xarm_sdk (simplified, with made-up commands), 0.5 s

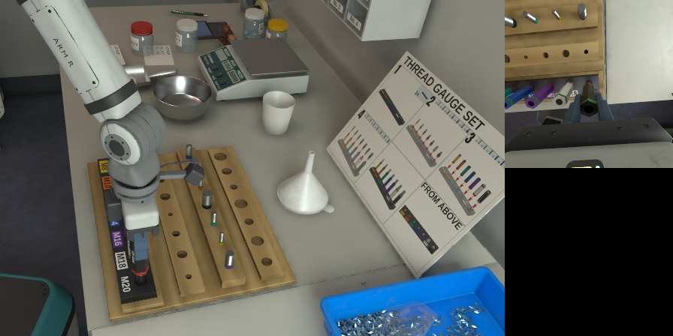R 543 -182 127, 0 0 -100, 38 -93 0, 26. Base. Camera 694 -756 782, 2 77 -63, 99 6 10
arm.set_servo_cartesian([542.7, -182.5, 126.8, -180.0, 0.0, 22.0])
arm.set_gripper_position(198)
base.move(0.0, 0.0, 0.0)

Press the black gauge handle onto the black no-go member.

arm.set_servo_cartesian([543.0, -182.3, 123.2, -180.0, -0.1, 22.0])
arm.set_gripper_position(0)
base.move(0.1, 0.0, 0.0)
